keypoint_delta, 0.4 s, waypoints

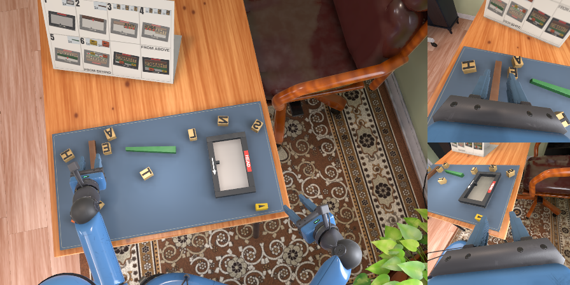R 243 1361 264, -46 57 68, 83 0 56, 46. L -375 1396 408, -14 57 81, 98 0 17, 38. Base. Camera 2211, 0 95 32, 100 0 0

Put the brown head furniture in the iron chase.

L497531501 B500500500
